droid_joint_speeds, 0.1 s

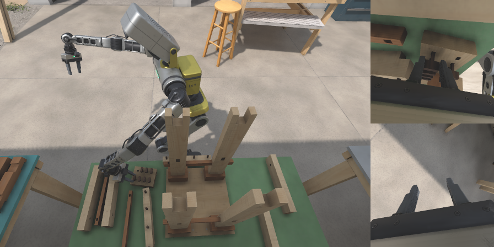R joints 83 36 -56 35 -97 91 -140, 623 -361 391, 21 35 -91, 65 65 40, 59. L joints 68 28 -123 45 103 -81 -7, 399 359 73, -52 24 -82, -41 -91 0, 31. Torso joints 246. Base. Camera 220 792 1194, -20 -54 -82, -95 30 3

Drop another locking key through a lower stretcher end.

[0.00, 0.01, 0.00, 0.01, 0.00, 0.00, 0.00, 0.46, 0.15, 0.14, 0.00, 0.29, -0.04, -0.05, 0.12, 0.81, 0.000, 0.000, 0.000, 0.00]
